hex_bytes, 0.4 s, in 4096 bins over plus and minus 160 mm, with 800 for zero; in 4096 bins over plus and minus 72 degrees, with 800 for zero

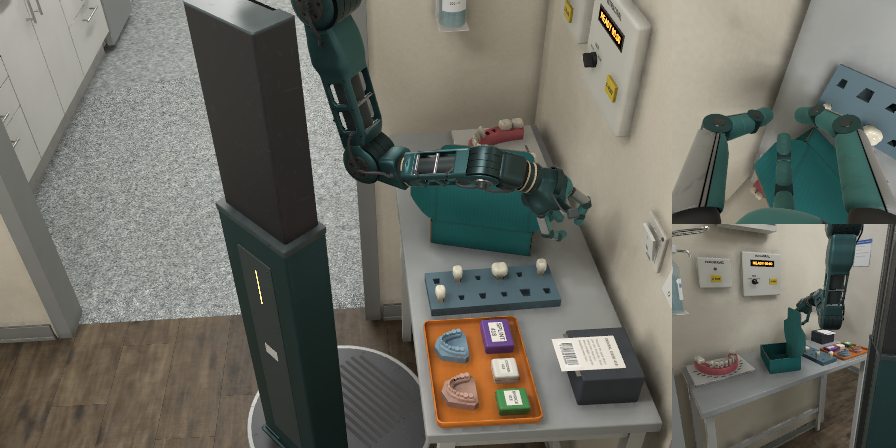R 393 961 1131, 48 86 15, -87 45 18, 30, tips 0 -23 152, 20 11 152, -20 12 152. Base. Camera 1135, -5 63 77, 100 7 0

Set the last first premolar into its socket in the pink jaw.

813A95A3C72C8BE6F9CD2800800800800800800800800800800800800
